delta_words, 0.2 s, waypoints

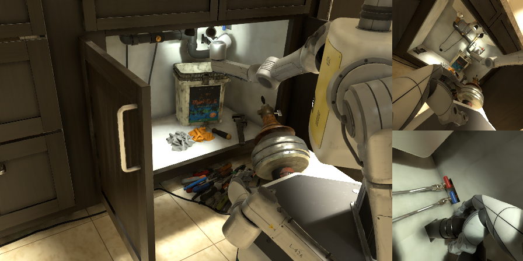R 116 409 1779, -37 36 86, 77 -39 50, 65, tips 12 10 134, 25 92 135, 6 91 135, -12 92 132. L 208 586 794, 73 24 64, 66 2 -76, 71, tips 11 -7 134, 25 -94 135, 6 -95 135, -11 -95 131. Base. Camera 820, 2 47 88, 100 -4 0

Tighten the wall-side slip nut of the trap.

R right 0 tipaway 0 close 2t500501500i500498500m501498500r500498500 Lt500500500i500500500m500500500r500500500 B500500500
